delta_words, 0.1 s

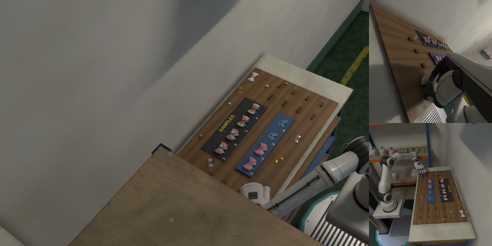R 97 1472 698, 11 98 16, 0 -17 99, 0, tips 25 51 155, 26 80 156, 9 62 102, -14 57 90, -30 56 81. Base. Camera 2332, -9 79 61, 99 12 0

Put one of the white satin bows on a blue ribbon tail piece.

R up 10t501505498i501495499m500500496r500500496l501501497 B500500500
